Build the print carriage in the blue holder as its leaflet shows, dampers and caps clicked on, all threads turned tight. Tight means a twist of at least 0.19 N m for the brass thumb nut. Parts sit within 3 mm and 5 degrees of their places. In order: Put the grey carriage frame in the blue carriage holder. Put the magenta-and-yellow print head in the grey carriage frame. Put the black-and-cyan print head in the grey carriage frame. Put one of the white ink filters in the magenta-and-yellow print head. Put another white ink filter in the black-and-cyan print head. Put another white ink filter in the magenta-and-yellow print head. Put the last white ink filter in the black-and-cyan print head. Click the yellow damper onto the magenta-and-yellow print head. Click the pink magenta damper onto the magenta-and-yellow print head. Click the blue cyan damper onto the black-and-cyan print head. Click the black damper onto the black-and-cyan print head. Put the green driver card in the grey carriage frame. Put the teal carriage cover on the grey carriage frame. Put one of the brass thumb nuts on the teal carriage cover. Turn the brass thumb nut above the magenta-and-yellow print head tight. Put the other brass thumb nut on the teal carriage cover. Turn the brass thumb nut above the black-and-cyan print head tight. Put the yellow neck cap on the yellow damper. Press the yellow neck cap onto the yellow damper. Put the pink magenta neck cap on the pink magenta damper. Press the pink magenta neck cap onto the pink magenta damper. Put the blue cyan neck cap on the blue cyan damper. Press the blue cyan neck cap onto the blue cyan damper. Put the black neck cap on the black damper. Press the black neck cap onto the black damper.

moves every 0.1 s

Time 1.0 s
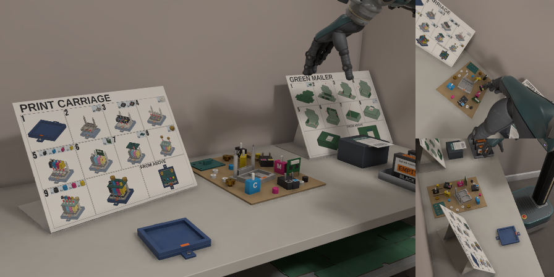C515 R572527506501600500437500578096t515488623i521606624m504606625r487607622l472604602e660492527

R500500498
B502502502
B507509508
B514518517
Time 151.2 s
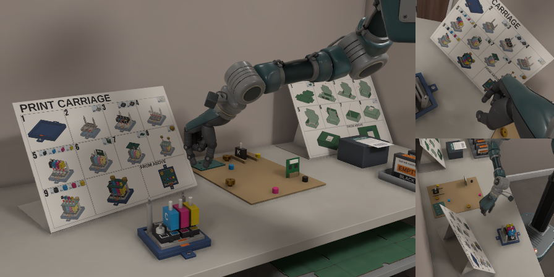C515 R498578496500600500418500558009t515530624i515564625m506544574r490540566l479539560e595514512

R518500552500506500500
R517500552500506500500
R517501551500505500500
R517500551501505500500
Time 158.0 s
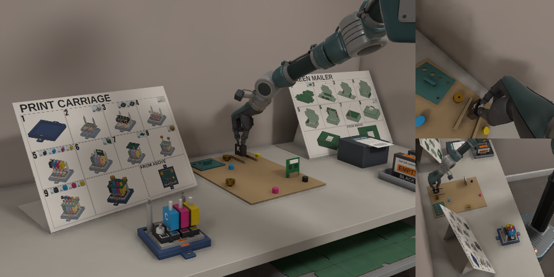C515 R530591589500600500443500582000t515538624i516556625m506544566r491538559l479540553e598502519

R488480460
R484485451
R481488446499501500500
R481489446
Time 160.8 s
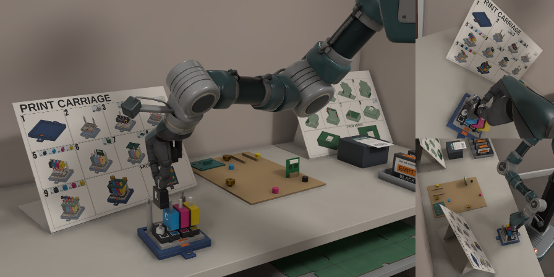C515 R478575447500600500451500587000t515538624i516556625m506544566r491538559l479540553e554532480

R500519497
R500512498
R500505499
hold
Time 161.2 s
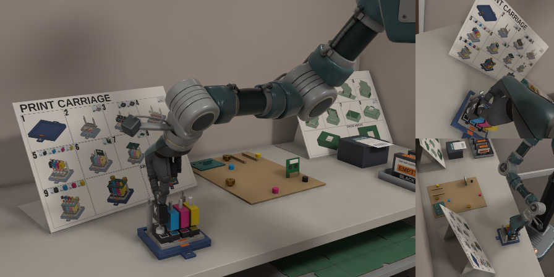C515 R478581446499600500451500587000t515538624i516556625m506544566r491538559l479540553e555534478

hold
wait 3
R500500500
hold
R501500500
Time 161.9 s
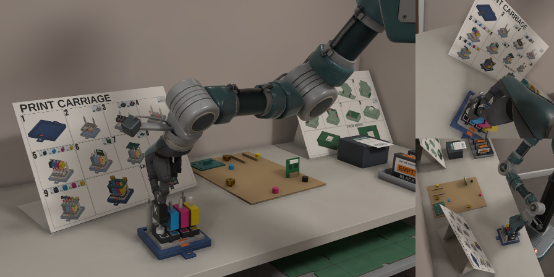C515 R478581447499600500451500587000t515538624i516556625m506544566r491538559l479540553e555534479

R501500499
hold
hold
R500503499500497500500
R500505500500494500500
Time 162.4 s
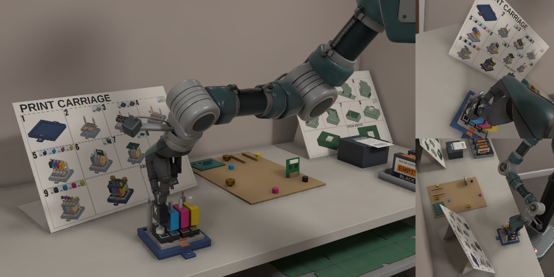C515 R478581447499600499450500586000t515538624i516556625m506544566r491538559l479540553e555534479

R500504501
R500501500500498500500
hold
hold
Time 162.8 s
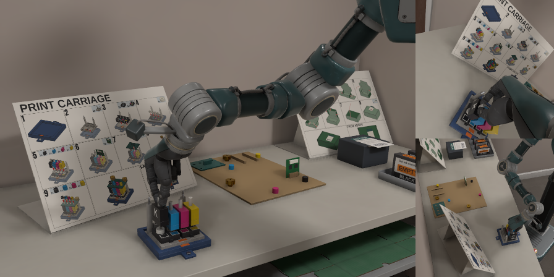C515 R478582448500600499446500584000t515538624i516556625m506544566r491538559l479540553e556533480

R500500498501500500500
hold
R500501498
hold
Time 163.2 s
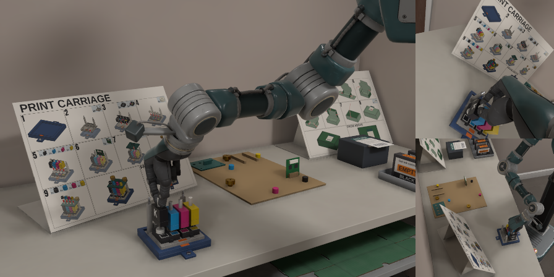C515 R477583448500600500446500584000t515538624i516556625m506544566r491538559l479540553e556533480

R501502498
R501504498
R501505498
R502505498
